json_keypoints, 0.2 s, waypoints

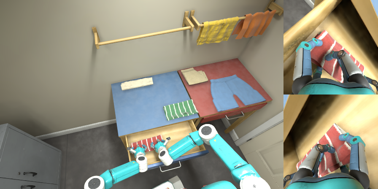R 478 -81 724, 67 -10 -73, -72 14 -68, 0, tips 0 5 112, 36 0 123, 0 17 121, -37 0 124. L 503 67 726, 67 -10 -74, 73 -13 68, 0, tips 0 -9 108, 36 0 123, 0 -16 122, -36 0 124. Base. Camera 197 110 1868, 53 -18 -83, -39 -92 -5
{"right": {"points": [398.0, -68.0, 812.1, 485.7, -81.9, 730.8, 471.3, -79.2, 717.2], "thumb": [0.0, 5.4, 112.1], "index": [35.9, 0.0, 123.0], "middle": [0.0, 16.5, 121.5], "ring": [-36.9, 0.0, 123.6]}, "left": {"points": [422.7, 79.9, 814.1, 510.2, 66.2, 732.5, 495.7, 68.8, 719.0], "thumb": [0.0, -8.9, 107.9], "index": [36.2, 0.0, 123.1], "middle": [0.0, -15.6, 122.1], "ring": [-36.1, 0.0, 123.5]}, "base": [0.0, 0.0, 0.000]}

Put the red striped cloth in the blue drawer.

{"right": {"points": [398.0, -68.1, 812.2, 485.8, -82.0, 730.9, 471.3, -79.2, 717.3], "thumb": [0.0, 9.4, 108.1], "index": [36.2, 0.0, 123.1], "middle": [0.0, 8.4, 118.1], "ring": [-36.7, 0.0, 123.6]}, "left": {"points": [422.2, 80.1, 813.8, 509.6, 66.4, 732.2, 495.1, 68.9, 718.7], "thumb": [0.0, -9.9, 105.8], "index": [36.4, 0.0, 123.5], "middle": [0.0, -6.0, 117.4], "ring": [-36.9, 0.0, 123.8]}, "base": [-0.2, 0.0, 0.000]}
